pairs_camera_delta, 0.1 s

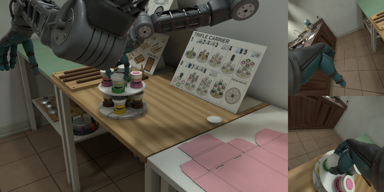R -103 -82 1126, 1 92 40, -91 -16 39, 50, tips 15 14 124, 25 78 125, 6 79 125, -11 43 56. L -369 -84 872, 1 92 40, 87 19 -46, 96, tips 15 12 123, 21 -106 124, 4 -106 125, -13 -107 122. Base. Camera 551, -1 -92 -40

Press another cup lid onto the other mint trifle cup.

R: position x=+2 y=+7 z=+3 grip=-15 thumb thumb_x=+2 thumb_y=+27 thumb_z=-5 index index_x=-2 index_y=-14 index_z=-2 middle middle_x=+0 middle_y=-13 middle_z=-3 ring ring_x=+0 ring_y=+0 ring_z=+0 | L: position x=+0 y=+0 z=+0
